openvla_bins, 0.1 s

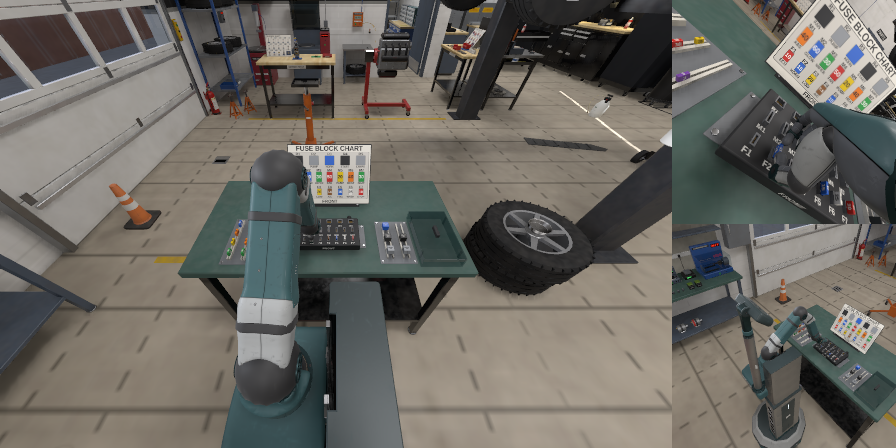R -102 58 989, 0 69 73, 6 -73 68, 6, tips 17 32 106, 18 61 108, 6 45 63. Base. Head -90 47. Camera 817, 0 -69 -73

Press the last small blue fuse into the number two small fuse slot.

128 128 128 128 128 128 0 128 129 128 128 127 128 128 128 128 128 128 128 128 128
